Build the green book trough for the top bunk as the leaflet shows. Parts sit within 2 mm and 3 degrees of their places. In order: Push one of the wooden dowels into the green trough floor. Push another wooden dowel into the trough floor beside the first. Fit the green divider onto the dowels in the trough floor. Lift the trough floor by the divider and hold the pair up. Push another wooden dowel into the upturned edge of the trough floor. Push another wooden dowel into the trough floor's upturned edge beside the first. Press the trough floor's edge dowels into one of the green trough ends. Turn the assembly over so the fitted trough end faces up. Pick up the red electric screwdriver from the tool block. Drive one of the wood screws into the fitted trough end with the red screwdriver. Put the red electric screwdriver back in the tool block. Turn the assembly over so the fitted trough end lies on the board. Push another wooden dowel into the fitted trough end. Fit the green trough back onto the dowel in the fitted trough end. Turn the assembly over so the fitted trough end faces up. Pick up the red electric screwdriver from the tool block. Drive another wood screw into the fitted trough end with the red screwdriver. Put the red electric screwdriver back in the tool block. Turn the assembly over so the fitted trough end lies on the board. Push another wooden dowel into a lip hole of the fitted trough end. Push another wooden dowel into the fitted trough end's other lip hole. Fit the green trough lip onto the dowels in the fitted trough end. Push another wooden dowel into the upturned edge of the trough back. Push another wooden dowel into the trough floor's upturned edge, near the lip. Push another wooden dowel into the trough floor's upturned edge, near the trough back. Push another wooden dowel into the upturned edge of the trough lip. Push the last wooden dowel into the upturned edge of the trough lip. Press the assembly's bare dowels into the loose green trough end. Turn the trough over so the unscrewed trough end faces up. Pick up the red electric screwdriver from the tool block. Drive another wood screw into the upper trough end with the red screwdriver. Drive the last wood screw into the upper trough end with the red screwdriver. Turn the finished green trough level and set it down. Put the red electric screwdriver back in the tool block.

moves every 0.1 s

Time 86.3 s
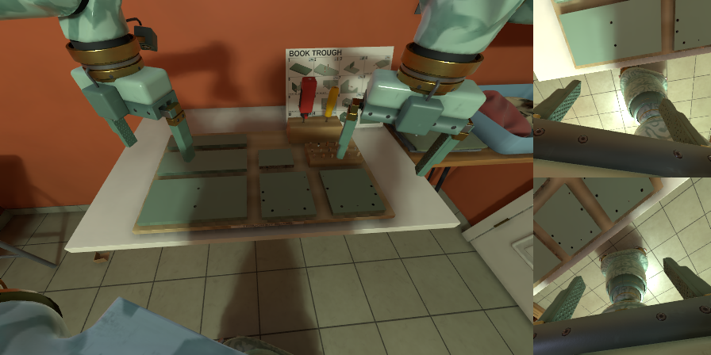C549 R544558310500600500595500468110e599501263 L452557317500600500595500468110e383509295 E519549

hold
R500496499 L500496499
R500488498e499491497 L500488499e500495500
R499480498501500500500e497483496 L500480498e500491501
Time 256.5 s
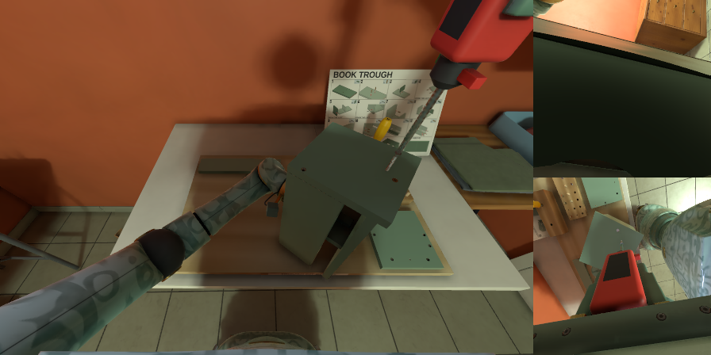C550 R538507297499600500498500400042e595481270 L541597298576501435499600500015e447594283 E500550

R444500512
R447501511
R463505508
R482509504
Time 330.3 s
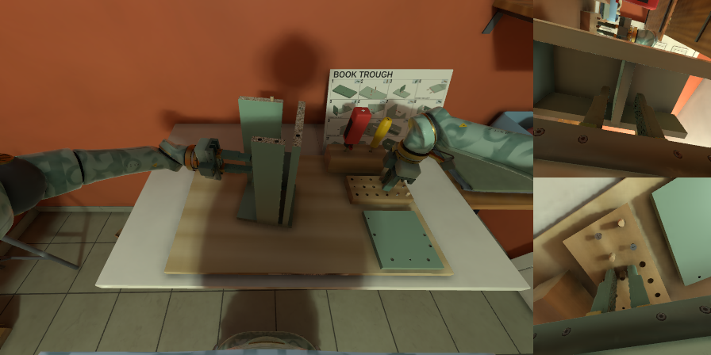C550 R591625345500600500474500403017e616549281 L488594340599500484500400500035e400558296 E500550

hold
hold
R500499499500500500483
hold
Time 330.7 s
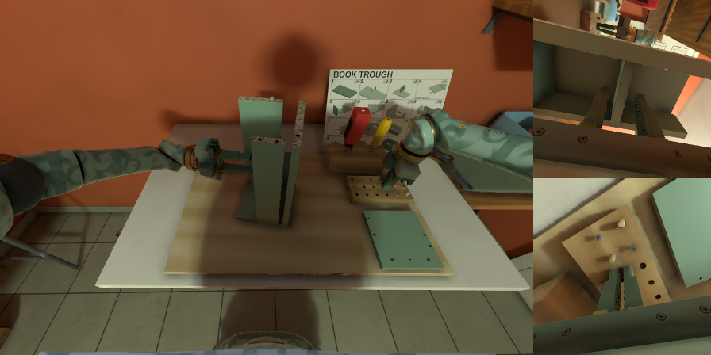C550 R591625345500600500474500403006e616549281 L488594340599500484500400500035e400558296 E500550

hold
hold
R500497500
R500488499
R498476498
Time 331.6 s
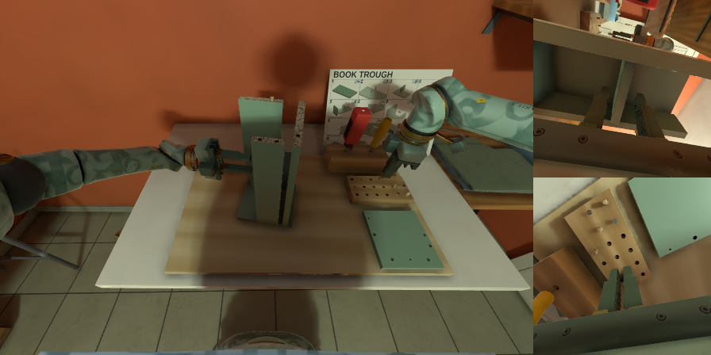C550 R582607343500600501474501404006e618541280 L488594340599500484500400500035e400558296 E500550

R462461488
R462461488
R461461487
R461462487
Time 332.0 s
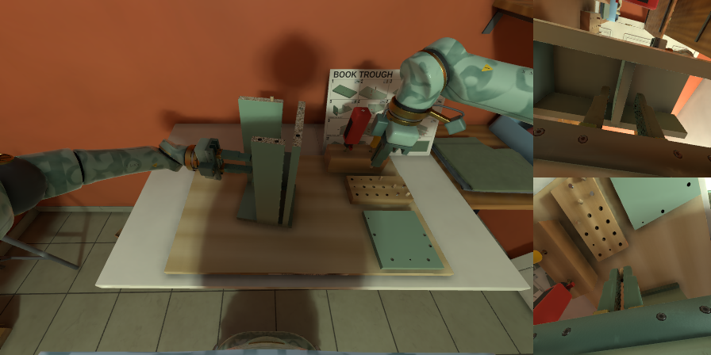C550 R564589337500600501474500404006e615534284 L488594340599500484500400500035e400558296 E500550

R461462487
R461462487
R461463487500499500500
R461463487
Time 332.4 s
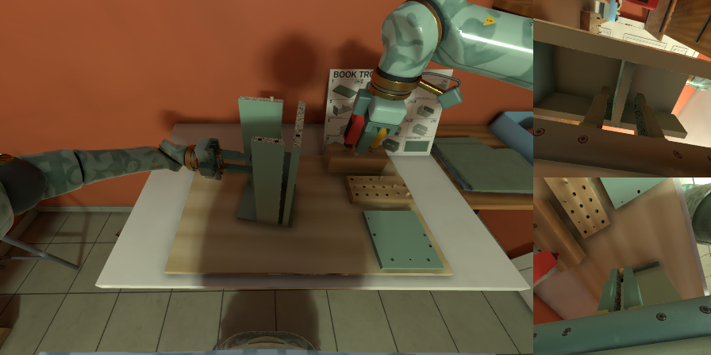C550 R547573332500600501474501403006e607526290 L488594340599500484500400500035e400558296 E500550

R461463487
R461463488
R460463488
R459464487
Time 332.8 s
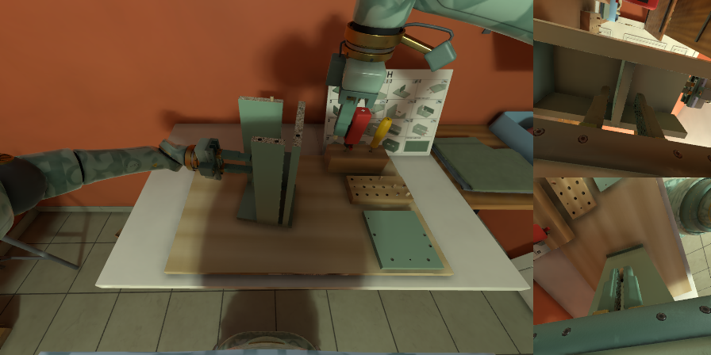C550 R530557327500600500474500403006e596516296 L488594340599500484500400500035e400558296 E500550

R457470487
R457477488500500500500e463486511
R469490492e473496509
R483502496
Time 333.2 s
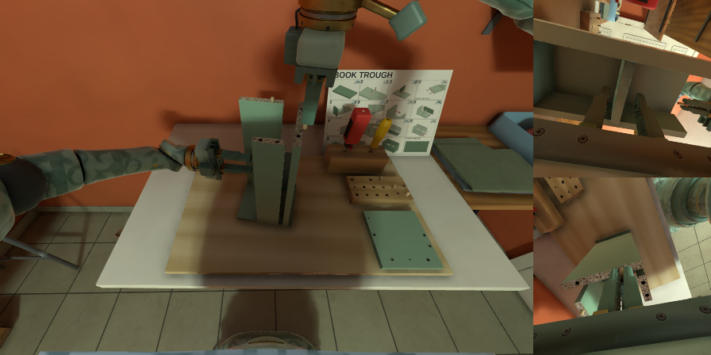C550 R515549324500600500474500403006e582510300 L488594340599500484500400500035e400558296 E500550

R495506498
hold
hold
hold
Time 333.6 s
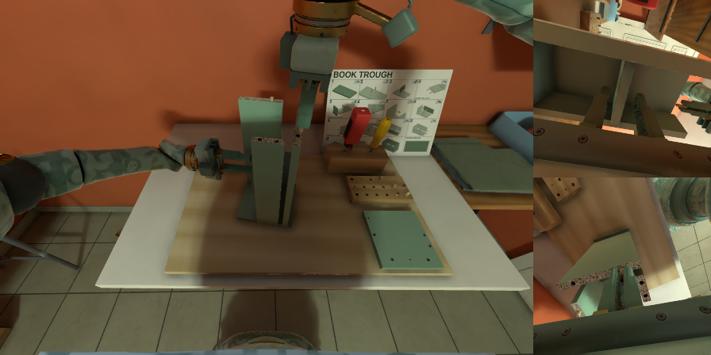C550 R514550323500600500474500403006e581511301 L488594340599500484500400500035e400558296 E500550

R498502501
R497505501
R497506500
R499505500
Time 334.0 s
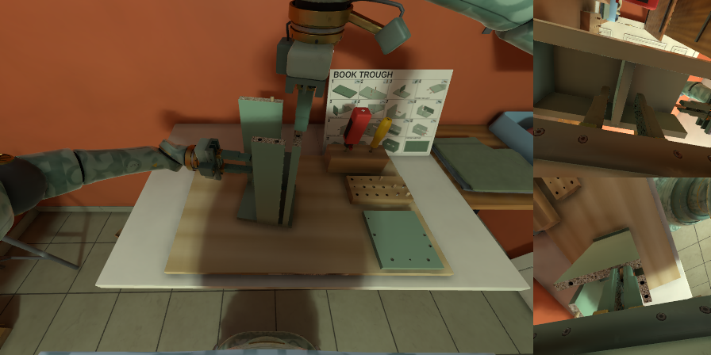C550 R513552324500600500474500403006e580512301 L488594340599500484500400500035e400558296 E500550

R500505500
R501505499
R500503499
hold
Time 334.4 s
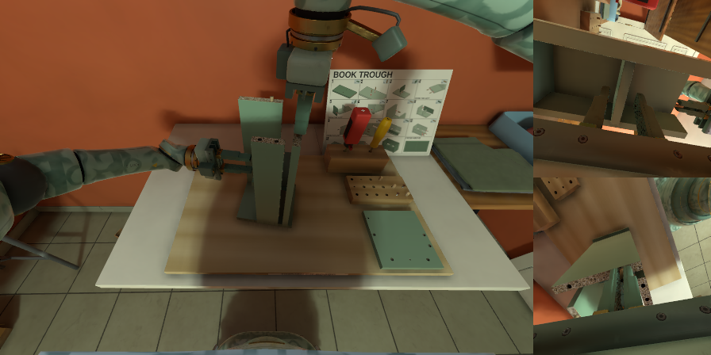C550 R513554324500600500474500403006e580514302 L488594340599500484500400500035e400558296 E500550

hold
hold
hold
R500500499500500500510
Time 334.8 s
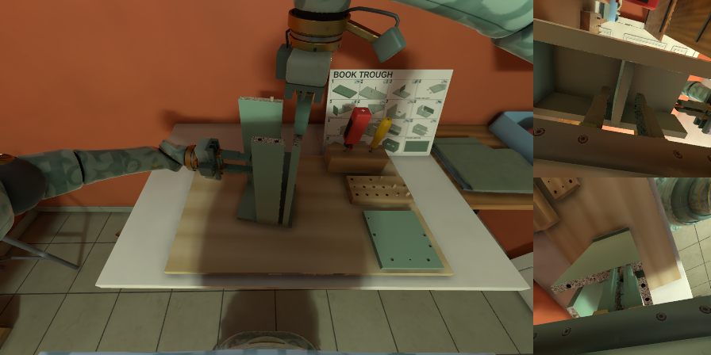C550 R513554324500600500474500403006e580514302 L488594340599500484500400500035e400558296 E500550

R500500499500500499508
hold
R500499500500500500500
R501496500
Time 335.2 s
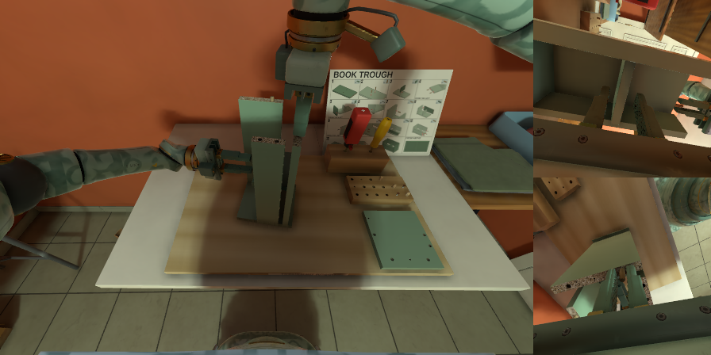C550 R513554324500600500474500403014e580514302 L488594340599500484500400500035e400558296 E500550

R501489499
R500484499
R499489499
hold
